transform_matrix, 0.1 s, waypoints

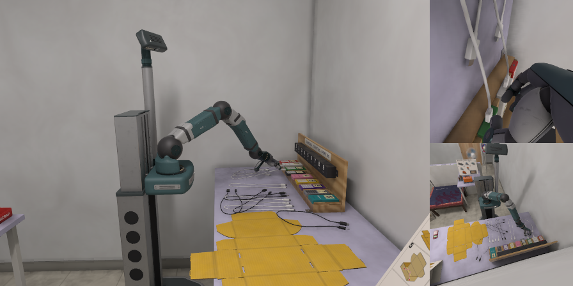R 661 450 56, 84 -4 -54, 5 100 0, 14, tips 17 27 107, 17 70 109, 6 43 74. Base. Camera 288 -1302 580, -2 98 -20, 100 1 -3
matrix: -0.535 0.050 0.843 0.661 0.026 0.999 -0.043 0.450 -0.845 -0.001 -0.535 0.056; gripper: 0.014; thumb: 0.017 0.027 0.107; index: 0.017 0.070 0.109; middle: 0.006 0.043 0.074
base: 0.000 0.000 0.000

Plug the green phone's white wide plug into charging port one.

matrix: -0.654 0.096 0.750 0.639 0.065 0.995 -0.071 0.448 -0.754 0.002 -0.657 0.081; gripper: 0.012; index: 0.017 0.067 0.108; middle: 0.006 0.043 0.075
base: 0.000 0.000 0.002
